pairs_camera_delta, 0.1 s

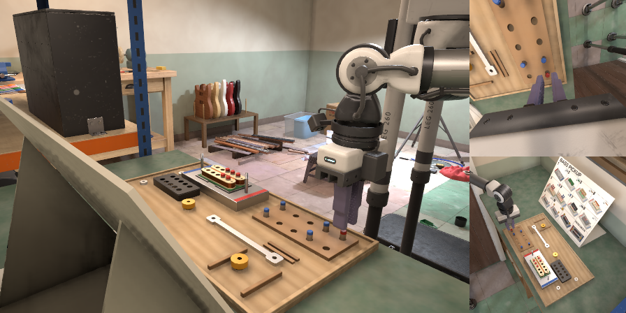R 170 95 548, -1 95 32, 77 -20 61, 16. Camera 316, 1 -95 -32

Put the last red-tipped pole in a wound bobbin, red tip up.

position x=-1 y=+8 z=+2
